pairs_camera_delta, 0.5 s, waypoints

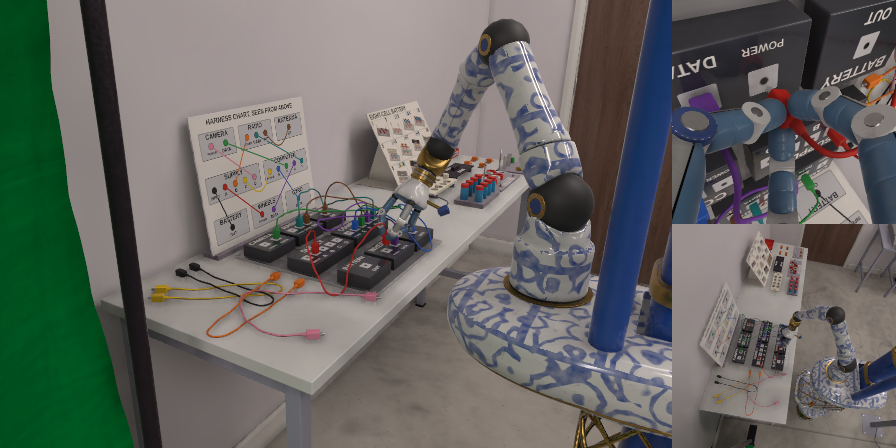R 132 26 1367, -51 86 1, -72 -42 -55, 7, tips 0 -7 144, 12 5 146, -13 5 146. Base. Camera 1375, 0 -94 -34

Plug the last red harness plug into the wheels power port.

position x=+2 y=+6 z=+2 rotation rx=-1.0 ry=+0.2 rz=+2.2 grip=-7 thumb thumb_x=+0 thumb_y=+6 thumb_z=-3 index index_x=-25 index_y=-6 index_z=-15 middle middle_x=+24 middle_y=-7 middle_z=-14
